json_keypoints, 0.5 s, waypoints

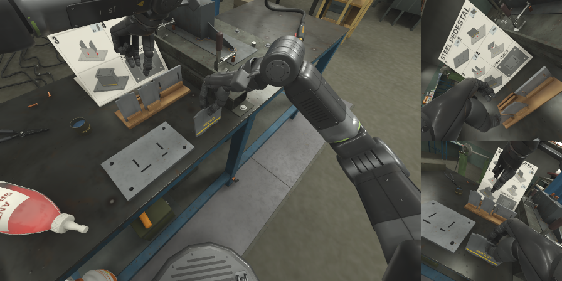R 527 -73 93, -7 27 -96, 78 62 11, 0, tips 16 41 124, 24 55 125, 7 54 126, -10 43 56, -22 42 51. L 642 102 165, -15 21 -97, -79 -61 -1, 36, tips 15 -21 124, 24 -72 125, 6 -73 125, -10 -40 66, -21 -39 60. Base. Head -8 42. Camera 181 -21 450, 56 -10 -82, -14 -99 2
{"right": {"points": [536.0, -105.4, 208.8, 519.6, -79.7, 92.3, 535.1, -67.3, 94.6], "thumb": [15.8, 41.2, 124.4], "index": [24.1, 55.3, 125.4], "middle": [7.3, 54.3, 125.9], "ring": [-10.4, 43.1, 55.9], "little": [-22.1, 42.0, 50.5]}, "left": {"points": [659.6, 77.2, 281.2, 619.4, 85.0, 165.0, 663.9, 119.2, 165.5], "thumb": [14.9, -21.4, 124.3], "index": [23.7, -72.4, 125.2], "middle": [6.1, -72.6, 125.2], "ring": [-9.7, -40.1, 66.2], "little": [-21.3, -39.1, 59.6]}, "base": [0.0, 0.0, 0.000], "head": [-0.141, 0.735]}

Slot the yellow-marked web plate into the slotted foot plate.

{"right": {"points": [552.2, -91.9, 215.7, 526.3, -74.5, 99.4, 542.2, -61.8, 99.5], "thumb": [17.4, 61.4, 116.4], "index": [21.7, 45.4, 121.3], "middle": [5.2, 44.3, 120.8], "ring": [-10.7, 42.6, 55.6], "little": [-21.7, 41.9, 50.4]}, "left": {"points": [659.4, 77.0, 281.5, 619.1, 84.7, 165.3, 663.7, 119.0, 165.7], "thumb": [15.1, -21.5, 124.3], "index": [23.7, -72.7, 125.1], "middle": [6.1, -72.7, 125.2], "ring": [-9.8, -39.6, 66.3], "little": [-21.0, -39.3, 60.2]}, "base": [-0.1, 0.0, 0.000]}
